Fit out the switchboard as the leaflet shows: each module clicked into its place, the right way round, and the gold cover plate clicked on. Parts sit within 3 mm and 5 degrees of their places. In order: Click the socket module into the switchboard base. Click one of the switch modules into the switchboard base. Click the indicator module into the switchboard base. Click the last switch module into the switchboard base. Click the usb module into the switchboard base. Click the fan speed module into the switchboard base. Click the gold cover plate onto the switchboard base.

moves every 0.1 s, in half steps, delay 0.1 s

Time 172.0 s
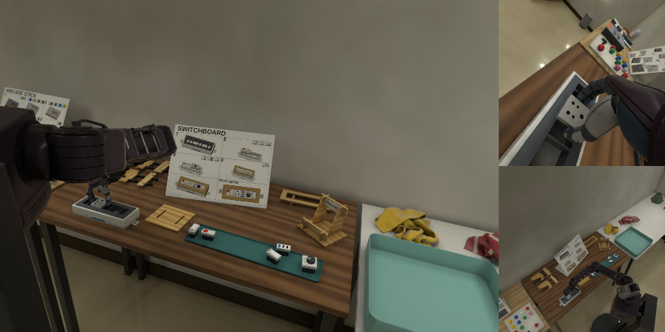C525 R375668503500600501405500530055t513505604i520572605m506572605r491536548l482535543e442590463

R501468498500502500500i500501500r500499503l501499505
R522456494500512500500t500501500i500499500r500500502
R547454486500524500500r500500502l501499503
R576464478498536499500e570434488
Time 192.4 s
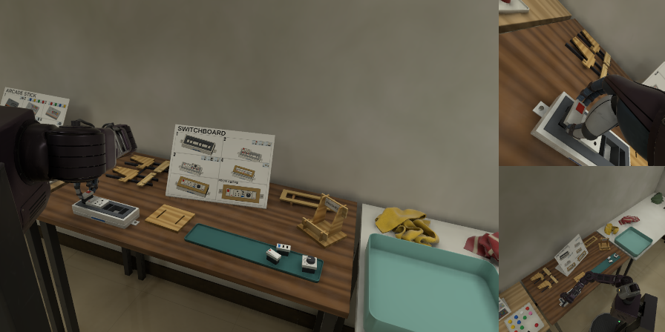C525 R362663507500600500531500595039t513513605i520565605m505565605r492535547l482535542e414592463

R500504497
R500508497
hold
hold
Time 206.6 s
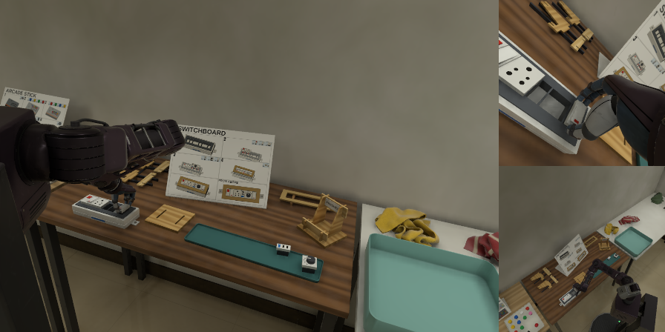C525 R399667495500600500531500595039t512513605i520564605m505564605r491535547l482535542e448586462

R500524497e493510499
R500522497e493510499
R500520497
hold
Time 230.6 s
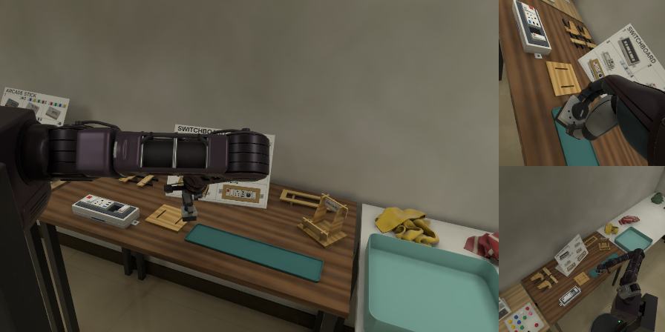C525 R461642461501600500463500593039t513513604i520565605m505565605r491535547l482535543e503563392

R378488494499426502500
R377486496499426502500
R377486496499428502500
R380486495500428500500
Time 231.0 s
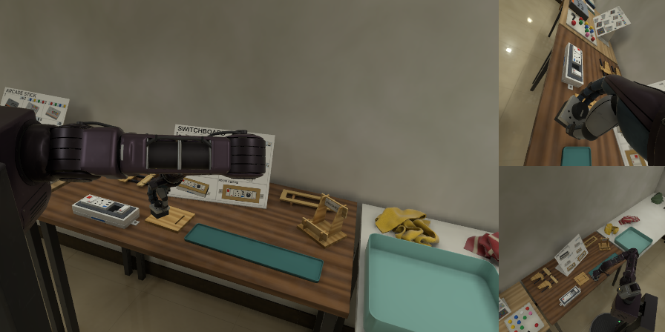C525 R439639460500600500424500565039t513513604i520565605m505565605r491535547l482535543e502568403

R380486495500426500500
R380484495500426500500e459546602
R380486495500428500500e444540611
R378484494500428500500
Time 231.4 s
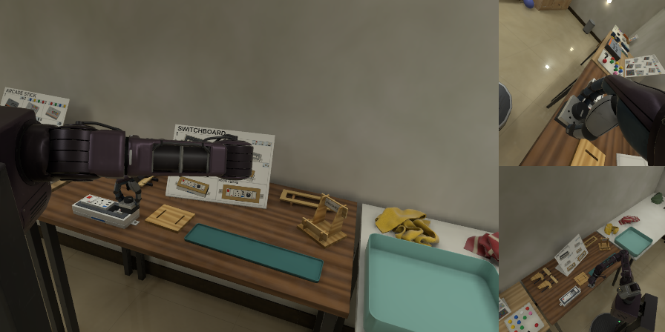C525 R417637459500600500403500524039t513513604i520565605m505565605r491535547l482535543e496578420

R380486495500428500500
R382484495500428500500
R392486495500436500500
R408488494500446500500
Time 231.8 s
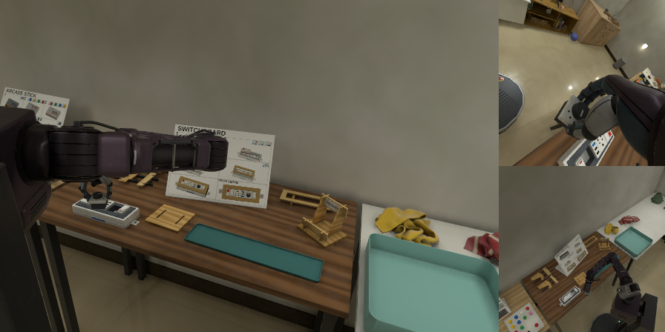C525 R395634459501600500403501477039t513513604i520565605m505565605r491535547l482535543e481585442

R432492496499460502500
R455494496500472503500
R477496497502486501500
hold
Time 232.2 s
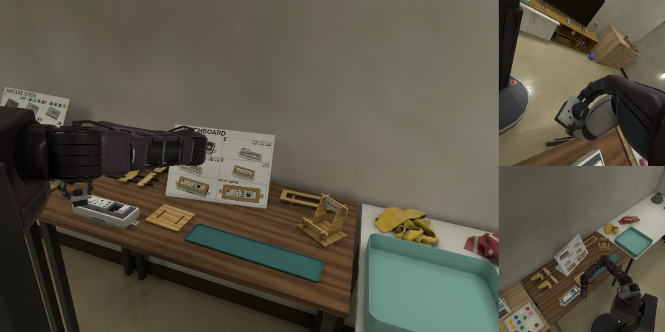C525 R383633458500600500412500453039t513513604i520565605m505565605r491535547l482535543e466588453

R497498498
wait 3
R498500499
R500502497
hold
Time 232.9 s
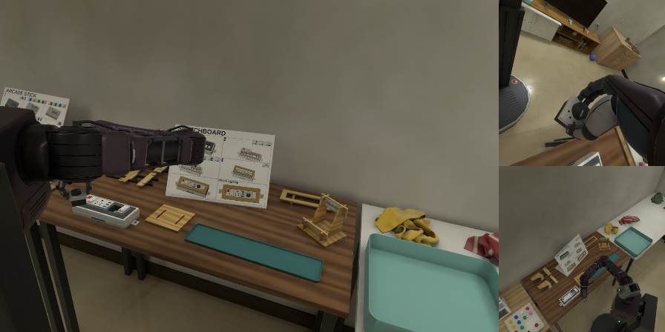C525 R382633458500600500412500452039t513513604i520565605m505565605r491535547l482535543e465588454

hold
R498500499
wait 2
B502498500
B508492502
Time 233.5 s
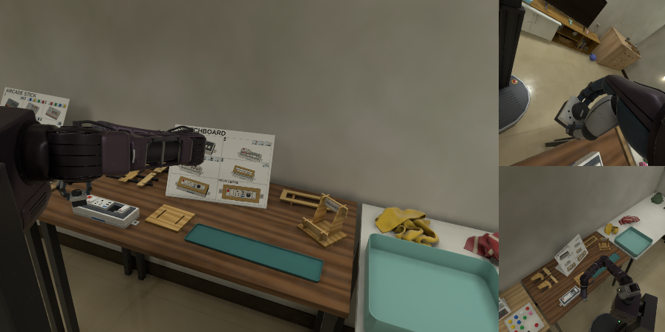C525 R382633458500600500412500452039t513513604i520565605m505565605r491535547l482535543e465588454

B517483504
B526474506
B534466508
B540460510
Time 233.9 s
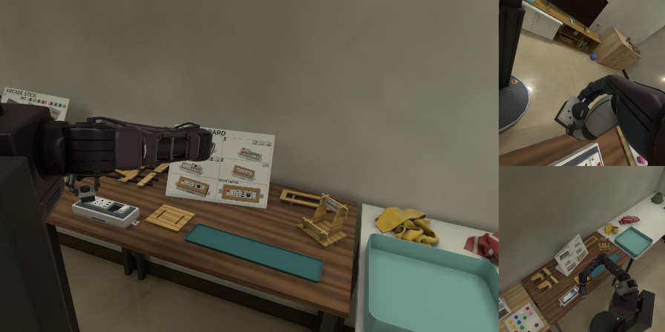C525 R388633466500600501413501451039t513513604i520565605m505565605r491535547l482535543e469588461

B545455511
Rm500487496r500501500 B547452511
B548452511
B547453511
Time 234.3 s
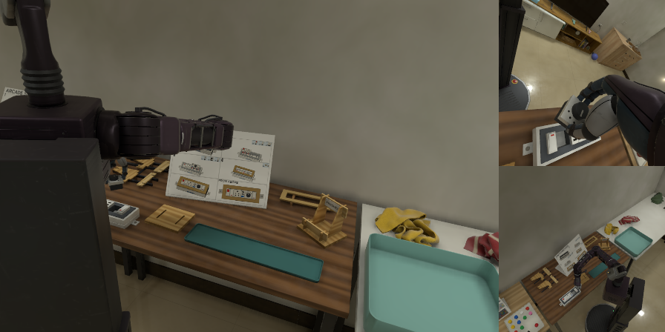C525 R401633487500600500414500449039t513513604i520565605m505565605r491535547l482535543e482588484

B545456510
B539461509
B531468508
B523476506
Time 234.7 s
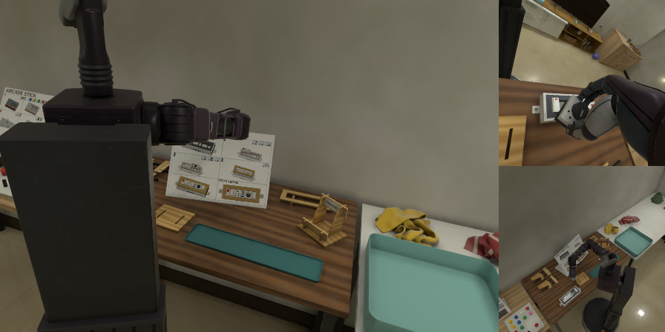C525 R412633506500600500415500447039t513513604i520565605m505565605r491536547l482535543e494588507

B515485503
hold
hold
hold
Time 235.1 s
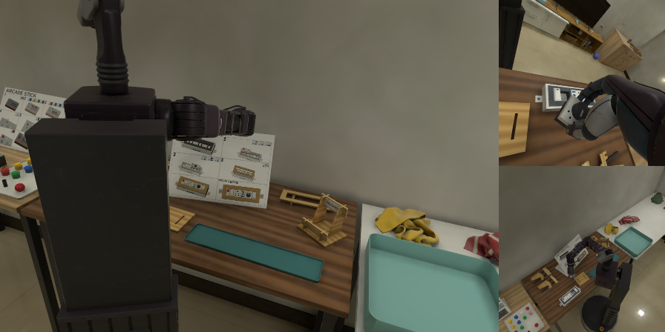C525 R416633514500600500416500446039t513513604i520565605m505565605r491536547l482535543e498588516

hold
hold
hold
hold
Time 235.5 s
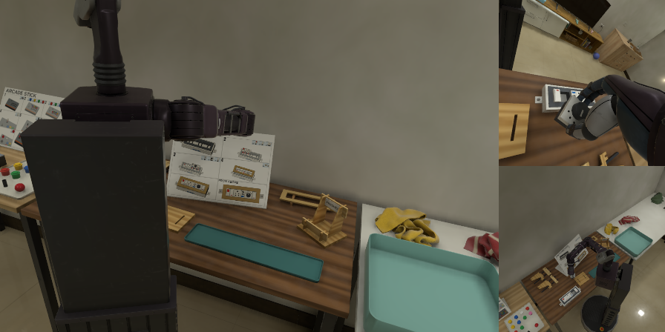C525 R416633513500600500416500446039t513513604i520565605m505565605r491536547l482535543e498588515

hold
hold
R498504499
R498518499e501518498
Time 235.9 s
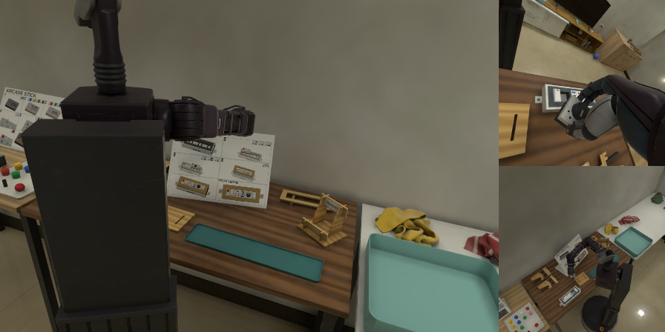C525 R416633513500600500416500446039t513513604i520565605m505565605r491536547l482535543e498588515

R498536499e501534498
R500552497e501548498
R498552499e501550498
R498548499e501548498
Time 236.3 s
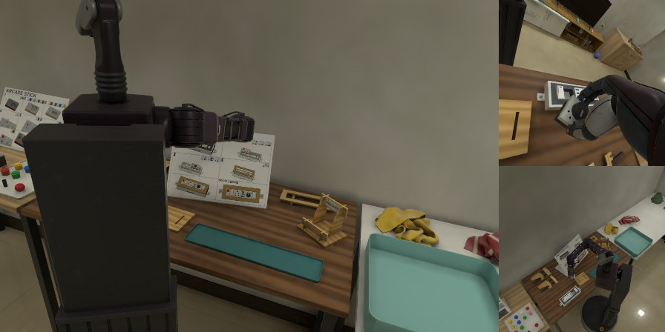C525 R416640513500600500416500446039t513513604i520565605m505565605r491536547l482535543e498593515

R497542498e500544500
R498542496e502544501
R500538497e502542501
R498526499e502532501
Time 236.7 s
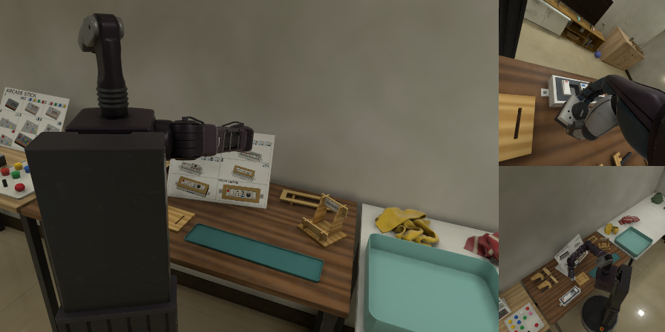C525 R416649513500600500416500446039t513513604i520565605m505565605r491536547l482535543e498602515

hold
hold
hold
hold
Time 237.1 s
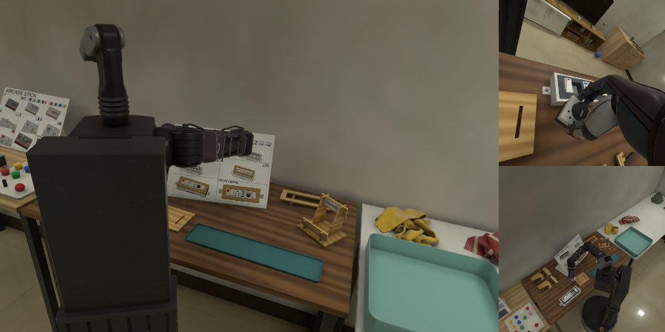C525 R416651513500600500416500446039t513513604i520565605m505565605r491536547l482535543e498606516

hold
R491502493500494500500
R479504484500484500500
R459510471500470500500
R442514460500456500500
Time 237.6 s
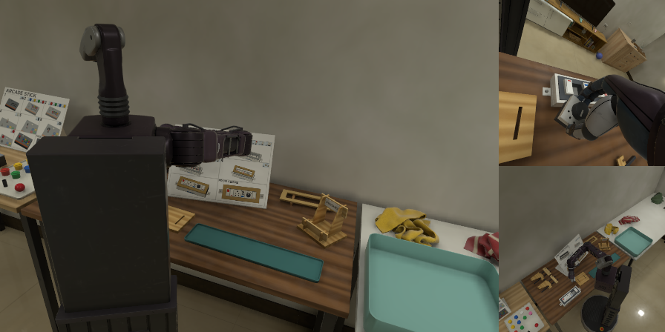C525 R414652512500600500418500442039t513513604i520565605m505565605r491536547l482535543e496607516

R424516448500442500500
R414514441500432500500e372496535
R417512441500436500500e369472532
R428510449501444498500e382456525
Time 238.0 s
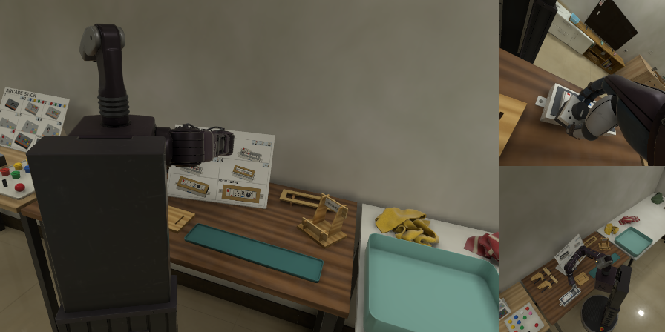C525 R402654504500600500443500418039t513513604i520565605m505565605r491536547l482535543e478610521

R451514465501462498500e416474511
R473516479500478500500e452488503
R490514490
hold
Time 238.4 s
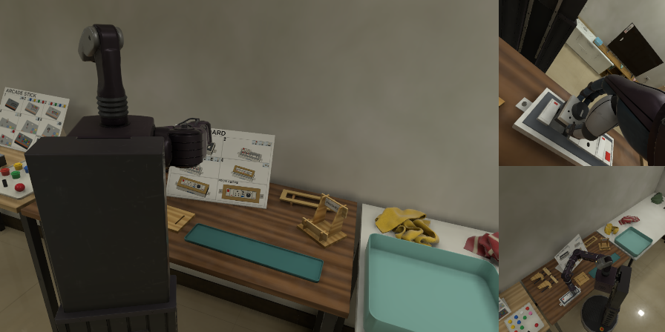C525 R391657496501600500468500405039t513513604i520565605m505565605r491536547l482535543e461604524

hold
hold
R500502503502500504500
R499508507504500505500
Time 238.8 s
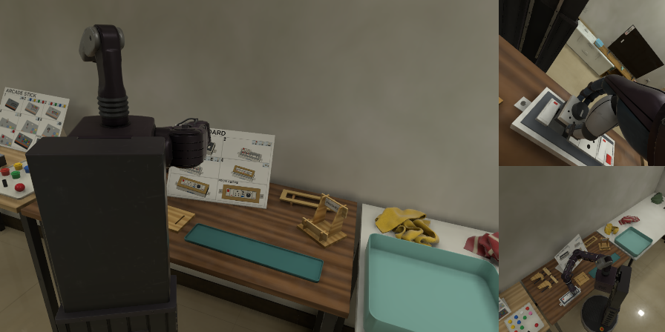C525 R391658496500600500469500405039t513513604i520565605m505565605r491536547l482535543e460604524

R501512506
R499512502
R498514499
R498514499
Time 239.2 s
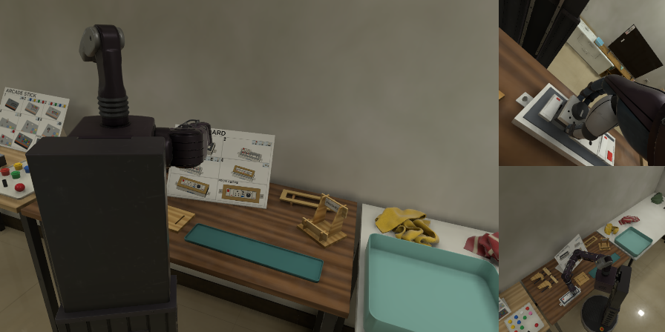C525 R391660497498600501469501405039t513513604i520565605m505565605r491536547l482535543e461605524

R498514499
R498510499
R500508497
R500504497
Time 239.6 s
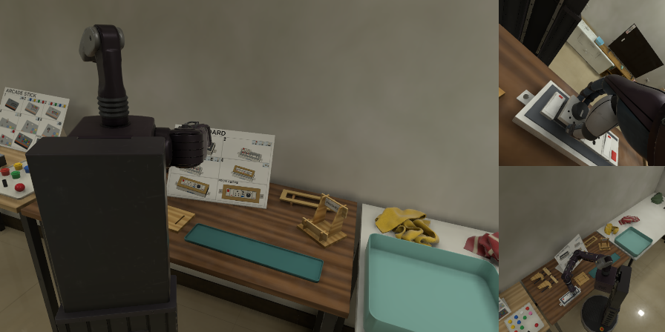C525 R391663498498600501469501405039t513513604i520565605m505565605r491536547l482535543e461607524

R500504497
R498504499
R498506499
R500508497
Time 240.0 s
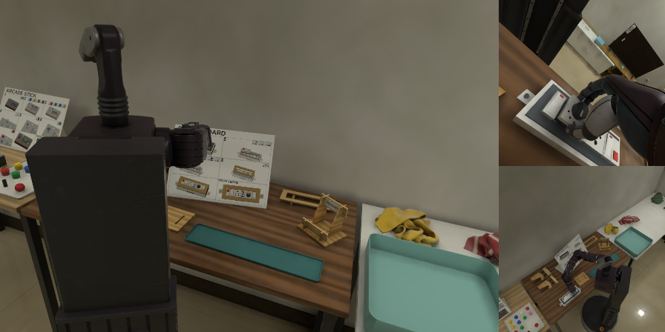C525 R391664498498600501469501405039t513513604i520565605m505565605r491536547l482535543e461608524

R500506497
hold
hold
R498508499
R498516499
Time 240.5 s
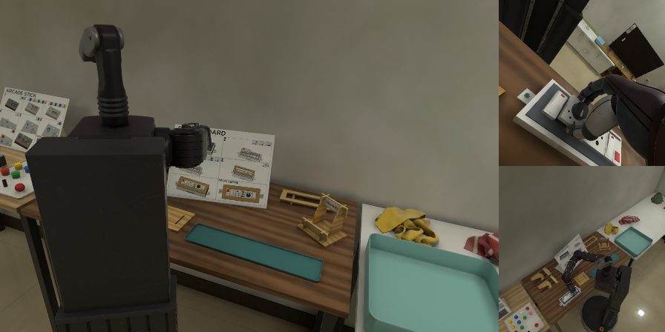C525 R391664497498600501469501405039t513513604i520565605m505565605r491536547l482535543e461608523

R498522499
R498522499
R498524499
R498522499
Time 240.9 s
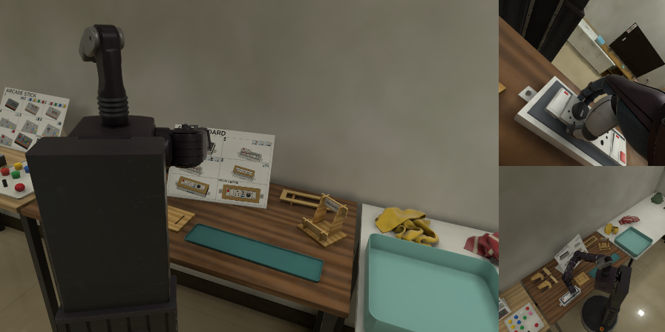C525 R391668497498600501469501405039t512513604i520565605m505565605r491536547l482535543e461610523

R500518500
R500522500
hold
hold
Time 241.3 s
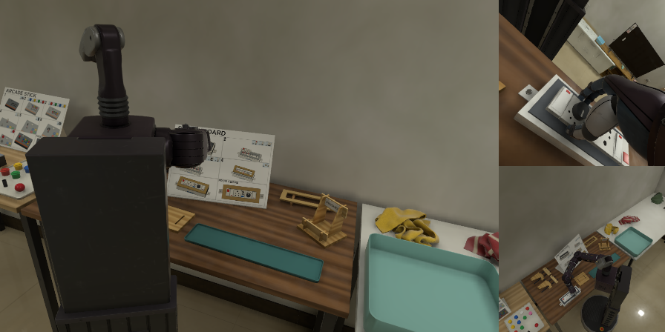C525 R391669497497600501469500405039t512512604i520564605m505564604r491536547l482535543e461611522

R500510500t502520496i499491499m500492498
R498502499t500507500i500497500m500497500e500492503
R498500499t500499500i500501500m500501500
R498498499t500497500i500503500m500503500
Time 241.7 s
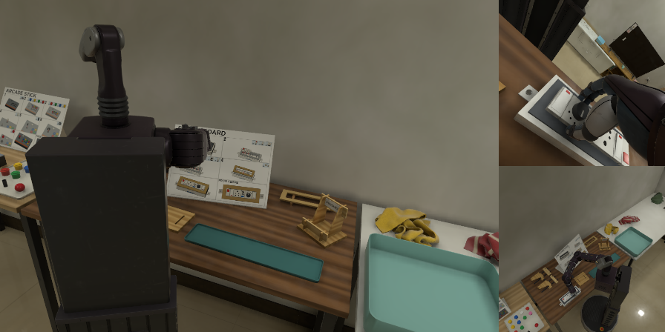C525 R391669497498600501469500405040t512512604i520564605m505564605r491536547l482535543e461611522

Rt500495500i500505500m500505500
R498496499t500490500i500512500m500512500r500500503l500499503
R498494499t500492500i500509500m500509500r500499503
R498490499t500496500r500498506l501498505
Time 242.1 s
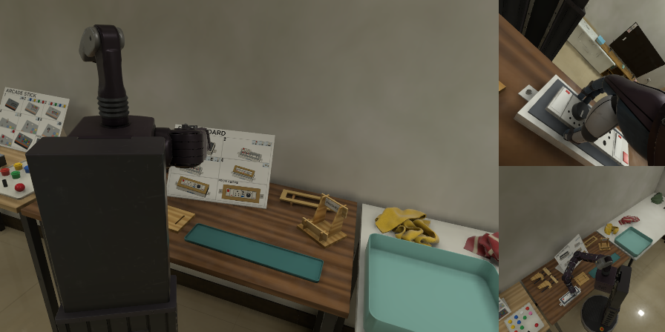C525 R391669497498600501469501405058t512503605i520574605m505574605r491536549l482534544e460610523

R500480497r500499503l500500503
R500470497t501501500r500500503l500500502
R498462499r500500502l500500501
R498462499l501500501
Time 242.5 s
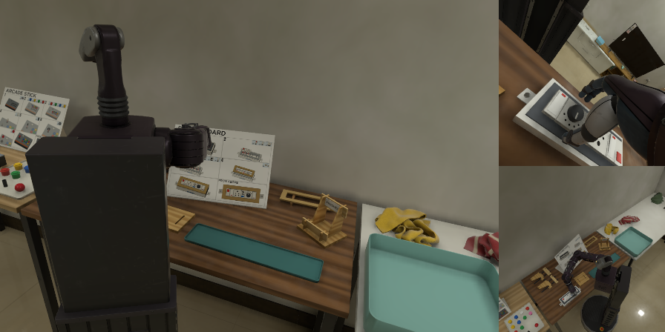C525 R391664497498600502469501405062t512502604i520576605m505576605r491534553l481533548e461608523

R500470497r500500502l501500501
R500480497
R498490499r500500501l500500501
hold
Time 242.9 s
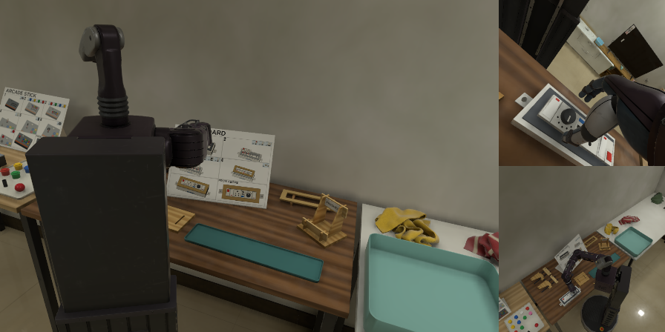C525 R391659497498600501469501405062t513502604i520576605m505576605r491534555l482533549e461605524

hold
hold
R498504499498500499500t500505500i500494500m500495501
R498506499498500496500
R498506499498500496500t500505500i500494500m500495500
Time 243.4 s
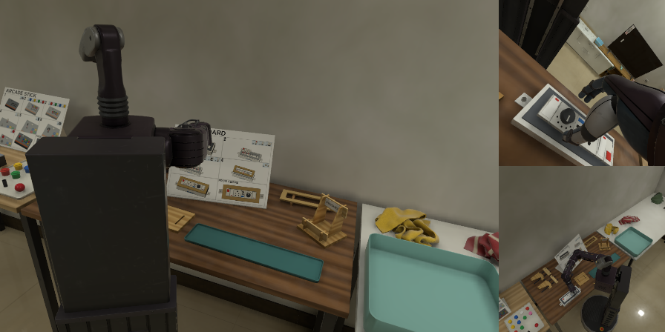C525 R391659497498600501469500405056t513504605i520573605m505574605r491534555l482533550e461605524

Rt500505500i500495500m500495500
Rt500505500i500495500m500495500
Rt500504500i500495500m500495500
Rt500504500i500495500m500495500
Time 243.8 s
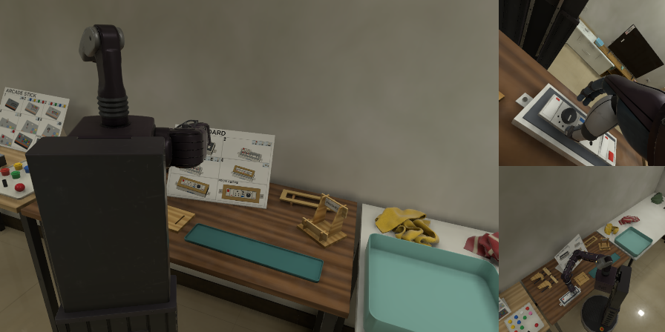C525 R391660497500600500469500405046t513510605i520567605m505568605r491534555l482533550e460606524

Rt500504500i500495500m500495500
Rt500504500i500496500m500495500
Rt500504500i500496500m500495500
Rt500504500i500496500m500495500
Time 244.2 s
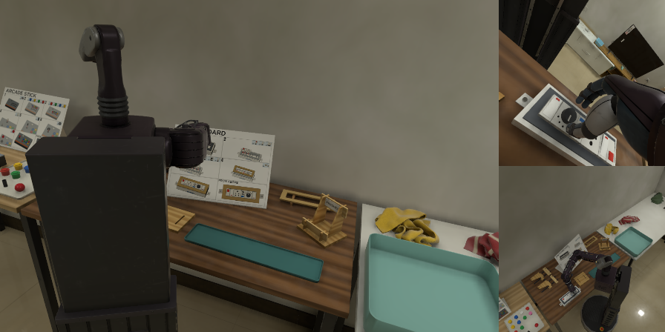C525 R391660497500600500469500405035t513514605i520561605m505562605r491534555l482533550e460606524

R498502499t500504500i500496500m500495500
Rt500505500i500496500m500495500
Rt499505500i500496500m500495500
Rt499505500i500496500m500495500
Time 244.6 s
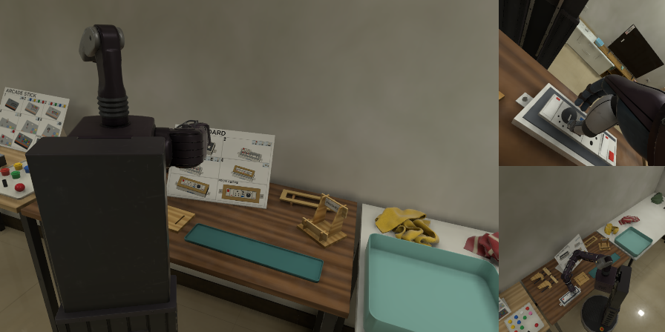C525 R391660497500600500469500405023t513520605i520555605m505555605r491534555l482533550e460606524

Rt500505500i500496500m500495500
R500500497t500505500i500496500m500495500
R500502497t500505500i500496500m500495500
R500512497t500505500i500495500m500495500
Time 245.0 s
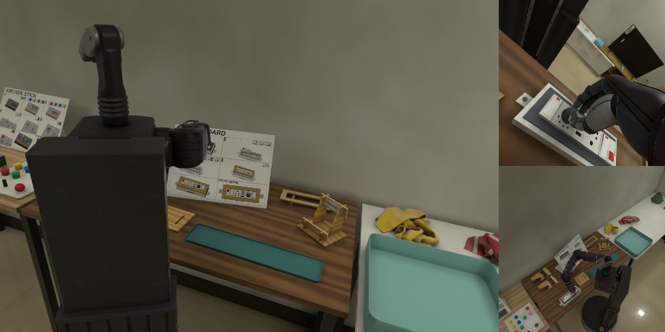C525 R391660497500600500469500405011t513526605i520550605m505548606r491534555l482533550e460606524

R498522499t500505500i500495500m500495500
R498524499t500505500i500495500m500496500
R498520499t500505500i500495500
R500516497t500505500
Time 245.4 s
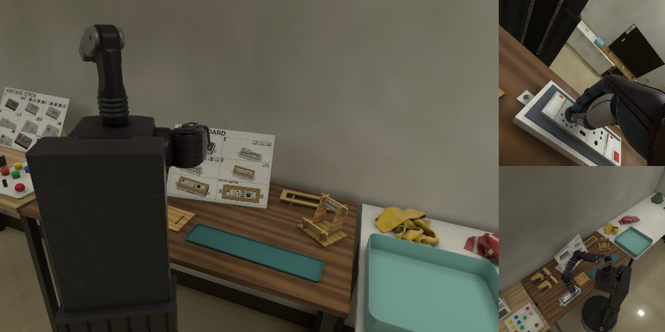C525 R391663497499600500469500405000t513531605i520544605m505543605r491534555l482533550e460608523

R500522500t500505498i500499499m500498499
R500524500t500509496i499498498m500497498r500500498l501500499
R500524500l500500498
Rr500500497
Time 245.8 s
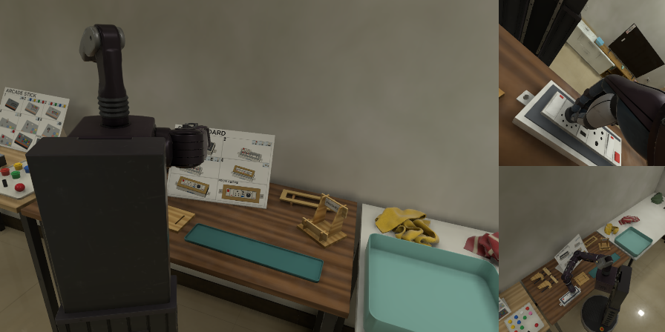C525 R391664497499600500469500405000t512531605i520544605m505540604r491534554l482533549e460608523

Rl500500498
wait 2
R499514502t501508498i500498500m500501500e497498500
R499506502t501503499i500502500m500505501r500500501l501500501
R499500502t501498500i500506501m500509502r500500502l500500501
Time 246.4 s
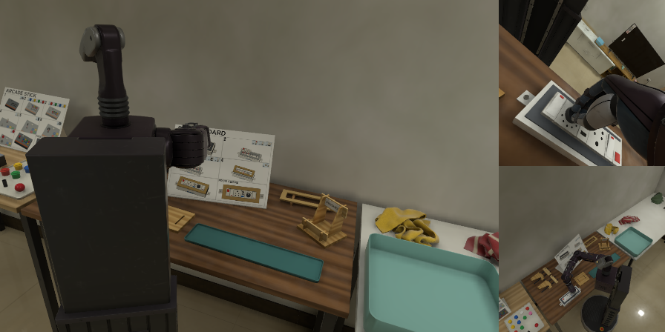C525 R391664497499600501469500405000t512531604i520544605m505540604r492534552l482533547e460608523

R499494502t500497500i501507500m500509501r500499502l500500501
R498480499t500496501i500507501m500507501r500500502l500500501
R502466497500502500500t500498500m500504500l500500501
R524458501500512500500i500501500m500501500l500500501
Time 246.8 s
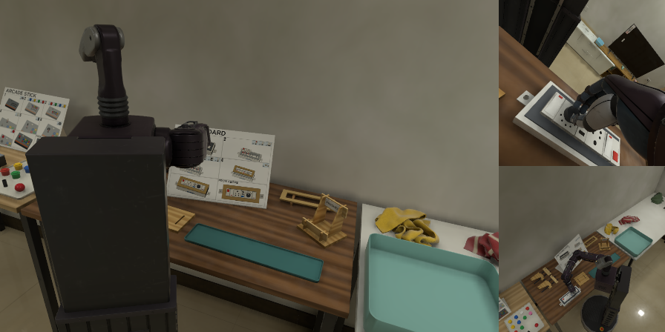C525 R391662497500600500469500405010t512528605i520551605m505550605r492534555l482533548e460607524

R554456509498522499500r500500501l500500501
R589466519498538499500
R614480523498550499500t500494500i500506500m500506500e650478480
R627492523498556499500t500482500i500518500m500518500e665478461
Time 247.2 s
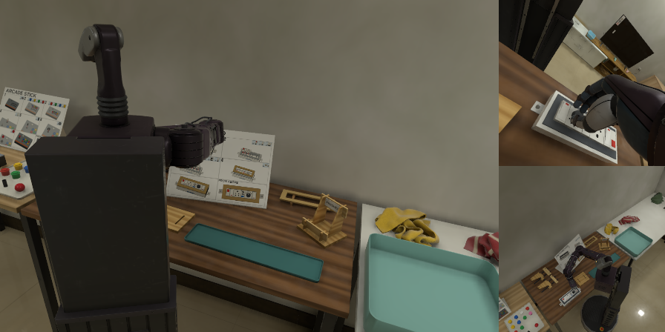C525 R403655500500600500453500412011t513528604i520551605m505551605r492534556l482533549e473602524

R630496525498558499500t500471500i500528500m500528500e665478441
R630498525498558499500t500468499i500529500m500531500e660480421
R628500524498558499500e649480406
R630500525498558499500i500509499m500511499e635480392
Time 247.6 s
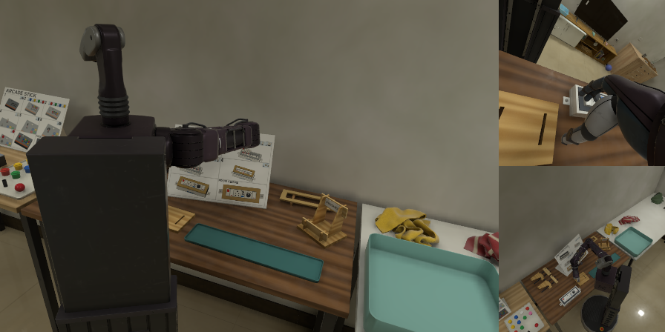C525 R427654505500600499424499436076t512495605i520584606m505584606r492534556l482533549e504598515

R630500525497560498500i500503499e619476382
R630500525497560498500
R628500524498560499500
R629500527498560499500
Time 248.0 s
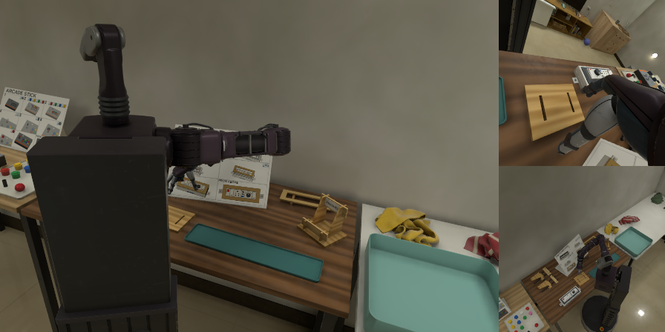C525 R452654510499600498405499470081t513490603i520586605m505590605r492534556l482533549e527594493

R629500527498560499500
R629500527498560499500
R626500527500560500500
R628500528499562502500
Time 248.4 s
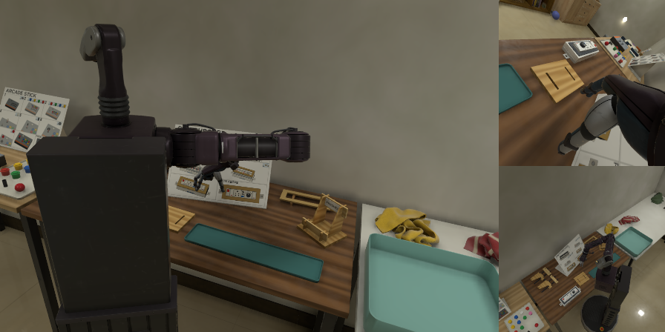C525 R476654515498600497400498508081t513490603i520586605m505590605r492534556l482533549e538588471

R628500528499562502500e513484424
R628500528498562499500e508490438
R628500528498562499500e505494448
R625500528500562500500e502496461
